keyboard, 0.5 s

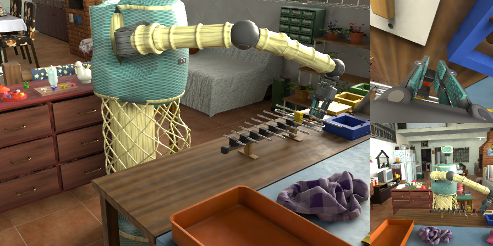R 584 643 1691, -34 90 -28, 63 0 -77, 22. Base. Camera 706, 0 37 93, 100 0 0

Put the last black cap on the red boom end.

> a6 s6 k1 q1 x9
